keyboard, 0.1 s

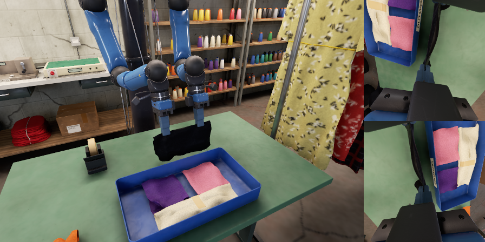R -65 402 638, 11 97 -23, 40 -26 -88, 2. L 68 402 699, 11 97 -23, -40 25 88, 2. Base. Camera 548, 0 49 87, 100 1 0

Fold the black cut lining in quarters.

R> d4 f3 s6 L> d4 f2 s6
